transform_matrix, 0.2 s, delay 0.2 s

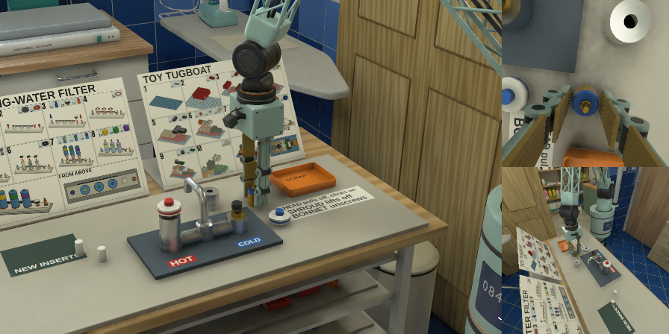R 392 -546 46, 0 0 -100, -1 -100 0, 43. Camera 1171 809 886, -44 -78 -44, -87 49 1
matrix: 1.000 -0.015 -0.001 0.392 -0.015 -1.000 0.002 -0.546 -0.001 -0.002 -1.000 0.046; gripper: 0.043

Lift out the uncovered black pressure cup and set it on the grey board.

matrix: 1.000 -0.015 0.001 0.393 -0.015 -1.000 0.002 -0.546 0.001 -0.002 -1.000 0.052; gripper: 0.050
